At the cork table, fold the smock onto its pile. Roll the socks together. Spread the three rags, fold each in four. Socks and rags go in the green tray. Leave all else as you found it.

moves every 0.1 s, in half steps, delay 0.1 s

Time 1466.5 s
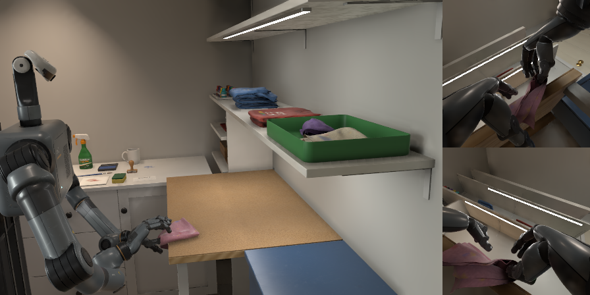C512 R442647578582531548526405516025t517526624i525568625m506568625r486567621e400618472 L438660600594530486470595504096t517510623i529399625m506396625r482396621e331622657

R502500494500496500500 L510498497500498500500
R502500496500496500500 L508500499500498500500
hold
L502500500
hold
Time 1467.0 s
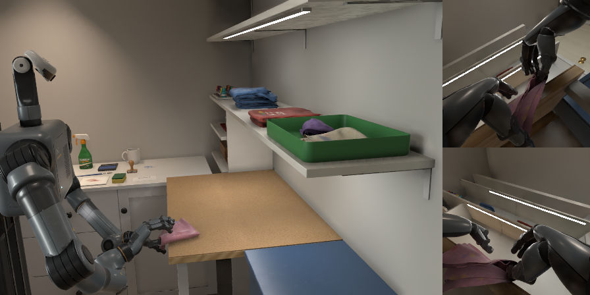C512 R442647577580531551526405517025t517526624i525567625m506568625r486567621e401616470 L441660600595530489470595503096t517510623i529399625m506396625r482396621e332623656

hold
Rt500501500i500499500m500499500
R500502500t500505500i499494500m500495500r500495500
R498506498
R496506498t500505500i499494500m500495500r500495500
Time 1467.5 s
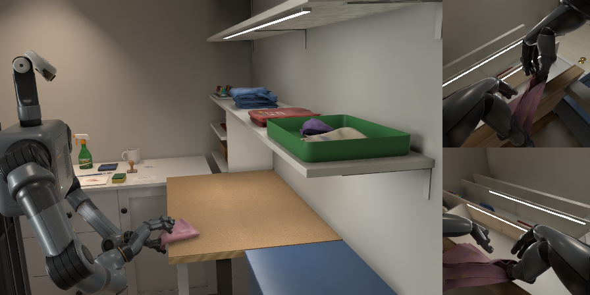C512 R442647577580531551526405517020t517529624i525564625m506565625r486565621e401616470 L441660600595530489470595503096t517510623i529399625m506396625r482396621e332623656

R498506498t500505500i499494500m500495500r500495500
R498506498500502500500t500505500i499494500m500495500r500495500
R498506498t500505500i499493500m500495500r500495500
R498506500t500505500i499493500m500494500r500495500
R498506500t500505500i499493499m500495500r500495500
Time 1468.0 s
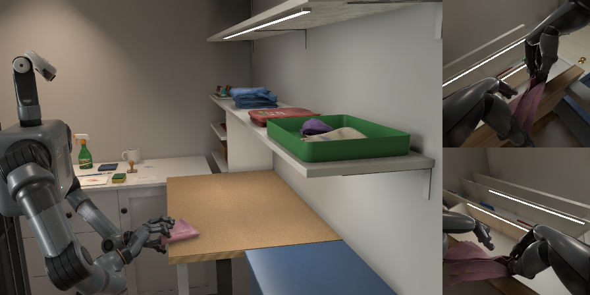C512 R442649577580531551526405517004t517536624i524555625m506557625r487557621e401616470 L441660600595530489470595503096t517510623i529399625m506396625r482396621e332623656

R498504498t500505500i499493499m500494500r500495500
R498502498502500500500t500507499m500494499r500495500
Rt500503499m500493499r500495500
Rt501512497i499493498m500496498r500496500
Rt502524492i499486495m500493496
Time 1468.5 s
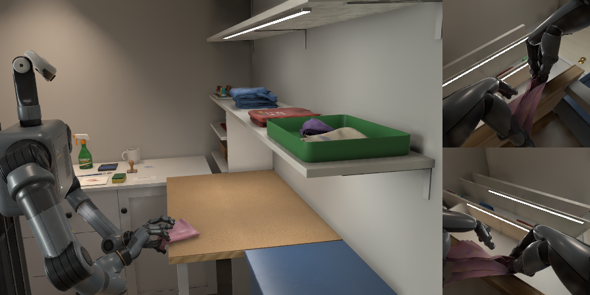C512 R441650576580531551526405516001t517535625i524551625m506552626r487550621e400617471 L441660600595530489470595503096t517510623i529399625m506396625r482396621e332623656

Rt504535485i498481491m500490494
Rt505536483i498478490
Rm500488494
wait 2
L500500500500500498500
L498504498500500496500
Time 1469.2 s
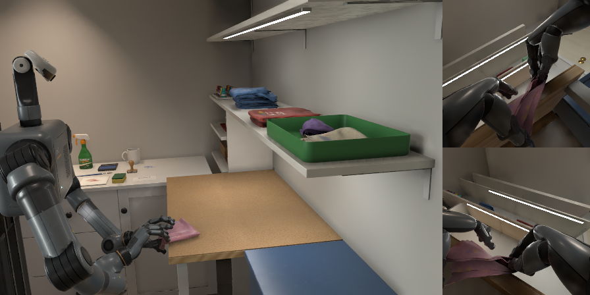C512 R441650576580531551526405516000t517537625i524552625m506553626r487548621e400617471 L441660600595530489470595503096t517510623i529399625m506396625r482396621e332623656

L496508496499500492500
L494510496499500490500
L492512493499500486500
L495510492499502482500
L501506490497502482500e535512486
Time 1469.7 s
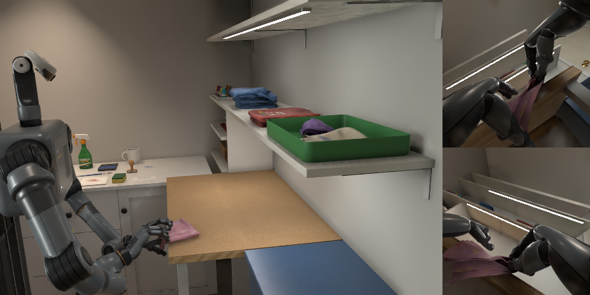C512 R441650576580531551526405516000t517537625i524552625m506553626r487548621e400617471 L440662599597522489478598503096t517510623i529399625m506396625r482396621e335625653

L505504488497502484500
L509502491499500490500
L509498493500500494500
L506498496
L504496498
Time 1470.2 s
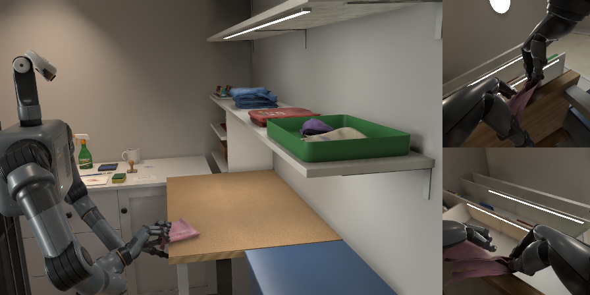C512 R441650576580531551526405516000t517537625i524552625m506553626r487548621e400617471 L441662596599509487491600501096t517510623i529399625m506396625r482396621e341628649

hold
L502500500
hold
hold
L502494498t500494501i500501500m500503500r500503500
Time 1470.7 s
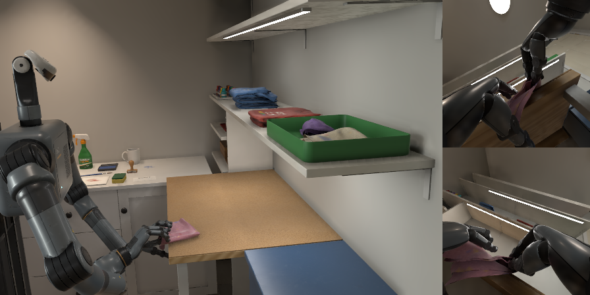C512 R441650576580531551526405516000t517537625i524552625m506553626r487548621e400617471 L442662596599509487491600502096t517510623i529399625m506396625r482396621e342628649

L504492496498500498500t500489501i499507500m500509500r501509500
L504492496t500486500i499509499m500512500r501512500
L500492498t500489500m500512500r501512500
L496492500500500502500t500490500i499506499m500512500r501512500
L492494501t500488500i499510500m500512500r501512500
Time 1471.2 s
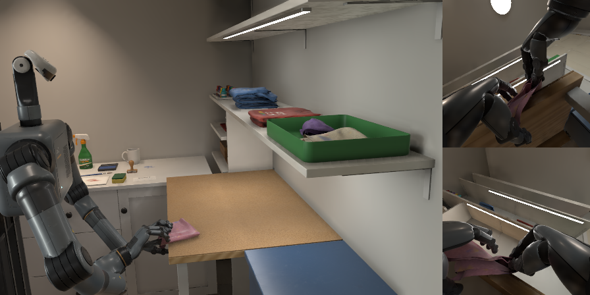C512 R441650576580531551526405516000t517537625i524552625m506553626r487548621e400617471 L443660595599508487492600501071t517496624i528409625m506408624r483408621e342628649

L488494499500500502500t500487500i499512500m500512500r501512500
L486496499502500504500t500489500i499511500m500512500r501512500
L488494501t500491500i499512500m500511500r501510500
L490492501500500504500t500497500i500503500m500501500r500504500
L490492499500500504500t501484496i499510498m500505498r500504500
